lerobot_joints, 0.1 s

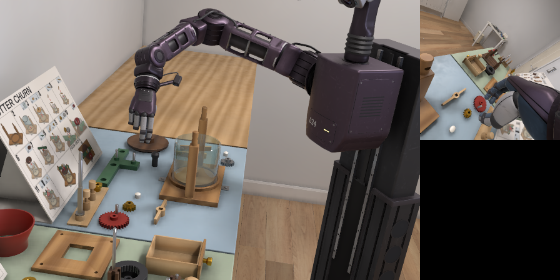R joints 113 46 -122 89 132 -43 -47, 546 -142 188, 6 1 -100, 36 93 3, 26, tips 12 20 104, 20 59 105, 5 58 105, -9 34 55, -18 33 50. Torso joints 695. Base. Camera 947 1052 710, -41 -83 -38, -91 40 10
{"j1.pos": 112.8, "j2.pos": 45.7, "j3.pos": -122.2, "j4.pos": 88.9, "j5.pos": 132.2, "j6.pos": -43.4, "j7.pos": -47.1, "grip.pos": 32, "thumb_x.pos": 12.4, "thumb_y.pos": 20.1, "thumb_z.pos": 104.4, "index_x.pos": 19.9, "index_y.pos": 58.6, "index_z.pos": 105.5, "middle_x.pos": 5.4, "middle_y.pos": 58.4, "middle_z.pos": 105.4, "ring_x.pos": -8.5, "ring_y.pos": 33.9, "ring_z.pos": 55.3, "little_x.pos": -18.3, "little_y.pos": 32.7, "little_z.pos": 50.1, "t1.pos": 694.8, "forward.pos": 0.0, "left.pos": 0.0, "turn_left.pos": 0.0}

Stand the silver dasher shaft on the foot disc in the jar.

{"j1.pos": 113.0, "j2.pos": 45.1, "j3.pos": -122.7, "j4.pos": 88.8, "j5.pos": 131.8, "j6.pos": -42.4, "j7.pos": -45.2, "grip.pos": 32, "thumb_x.pos": 12.2, "thumb_y.pos": 19.7, "thumb_z.pos": 104.5, "index_x.pos": 19.9, "index_y.pos": 58.7, "index_z.pos": 105.4, "middle_x.pos": 5.4, "middle_y.pos": 58.4, "middle_z.pos": 105.4, "ring_x.pos": -8.5, "ring_y.pos": 33.9, "ring_z.pos": 55.4, "little_x.pos": -17.2, "little_y.pos": 33.0, "little_z.pos": 50.1, "t1.pos": 694.9, "forward.pos": 0.1, "left.pos": 0.1, "turn_left.pos": 0.0}
